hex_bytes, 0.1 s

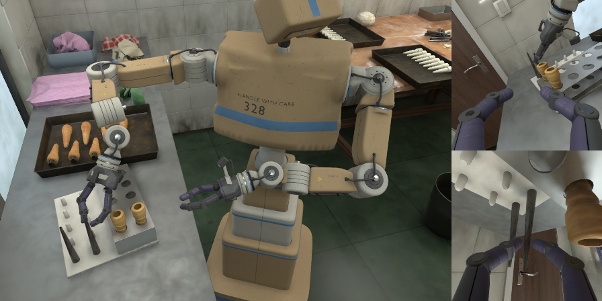R -367 732 599, -29 70 -65, 92 1 -40, 13, tips 0 -14 146, 0 15 147. L -104 675 614, -96 18 -24, -15 40 91, 37, tips 0 27 146, 0 -27 146. Base. Camera 863, 0 63 77, 100 0 0

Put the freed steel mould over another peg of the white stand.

86978D7407997C8778CDA8008008008007E87FF82782C7F67F080D8B8B36800800800800800800800800800
